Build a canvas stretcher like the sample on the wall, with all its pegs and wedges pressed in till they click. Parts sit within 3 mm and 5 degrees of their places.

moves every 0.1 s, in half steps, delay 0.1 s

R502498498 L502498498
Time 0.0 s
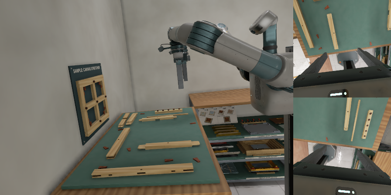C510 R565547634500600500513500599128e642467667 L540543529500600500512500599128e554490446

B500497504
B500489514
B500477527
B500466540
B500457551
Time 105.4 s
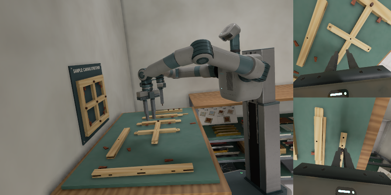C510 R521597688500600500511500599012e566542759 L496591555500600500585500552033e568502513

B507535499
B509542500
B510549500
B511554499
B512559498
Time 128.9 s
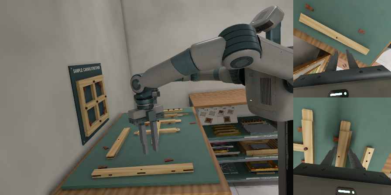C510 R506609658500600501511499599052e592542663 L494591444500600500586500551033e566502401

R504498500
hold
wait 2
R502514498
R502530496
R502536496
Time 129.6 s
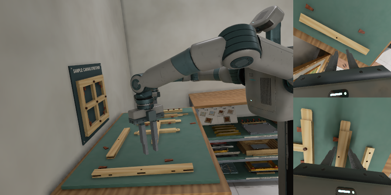C510 R506610658500600501511499599052e592542663 L494591444500600500586500551033e566502401

R502528498
hold
R502504498
hold
R502498498500500500460
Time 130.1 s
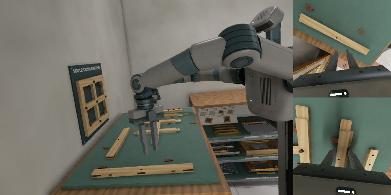C510 R506615658500600501511499599052e592543663 L494591444500600500586500551033e566502401

R502496498500500500460
R502496500500500500461
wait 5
R502496502
hold
hold
R502466502
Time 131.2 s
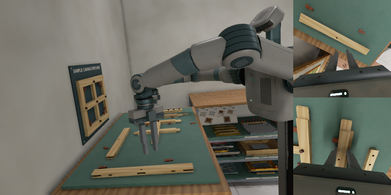C510 R506615657500600500511500599039e592543663 L494591444500600500586500551033e566502401

R504438496500496500500
R503424466500478500500
R506430425500454500500
R504444381502428500500e471494488
R504460353502410498500e460492483
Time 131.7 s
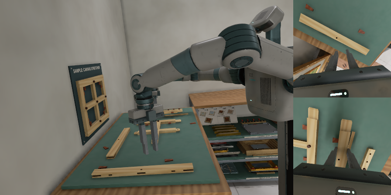C510 R506604651499600500496500600039e591541662 L494591444500600500586500551033e566502401

R502474337500398498500e448498474
R504482333500394498500
R504488331498394498500
R506490331498394500500
R505492329498394498500
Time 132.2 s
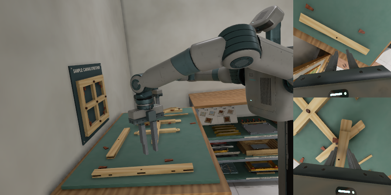C510 R506600621500600501436499576039e582541658 L494591444500600500586500551033e565502401

R505494329500394500500
R505496329500394500500e408508432
R506496331500394500500e405506422
R506498331498394498500e404508414
R506498331498394498500e403508404
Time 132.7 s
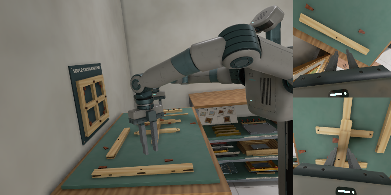C510 R506600586500600501400500510039e565544646 L494591444500600500586500551033e565501402

R504502331498394500500e405512394
R504502331500394502500e408506387
R506504331500394502500
R506504331500394500500
R505512329498394500500
